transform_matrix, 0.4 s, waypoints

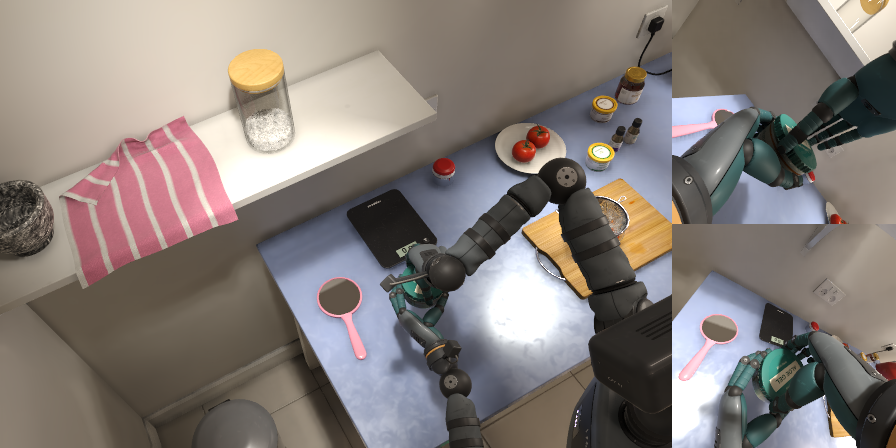R 436 -277 233, 0 0 -100, 46 -89 0, 83, tips 7 0 125, 24 97 126, 6 100 125, -12 97 122, -28 94 107. L 427 -288 202, 1 -100 0, -100 -1 1, 79, tips 14 -1 125, 21 -97 126, 3 -94 126, -12 -94 122, -27 -95 107. Camera 336 375 1351, 23 -54 -81, -95 -29 -7
right matrix: 0.887 0.461 -0.005 0.436 0.461 -0.887 0.002 -0.277 -0.003 -0.004 -1.000 0.233; gripper: 0.083; thumb: 0.007 0.000 0.125; index: 0.024 0.097 0.126; middle: 0.006 0.100 0.125; ring: -0.012 0.097 0.122; little: -0.028 0.094 0.107
left matrix: 0.006 -1.000 0.007 0.427 -0.002 -0.007 -1.000 -0.288 1.000 0.006 -0.002 0.202; gripper: 0.079; thumb: 0.014 -0.001 0.125; index: 0.021 -0.097 0.126; middle: 0.003 -0.094 0.126; ring: -0.012 -0.094 0.122; little: -0.027 -0.095 0.107

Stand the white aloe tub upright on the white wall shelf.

right matrix: 0.894 0.449 -0.007 0.434 0.449 -0.894 0.004 -0.278 -0.005 -0.007 -1.000 0.233; gripper: 0.069; thumb: 0.016 0.026 0.125; index: 0.021 0.082 0.127; middle: 0.005 0.092 0.125; ring: -0.012 0.093 0.122; little: -0.028 0.095 0.107
left matrix: 0.005 -0.999 0.032 0.428 0.001 -0.032 -0.999 -0.288 1.000 0.005 0.001 0.203; gripper: 0.065; thumb: 0.018 -0.042 0.121; index: 0.020 -0.071 0.127; middle: 0.004 -0.086 0.125; ring: -0.013 -0.094 0.122; little: -0.027 -0.094 0.107
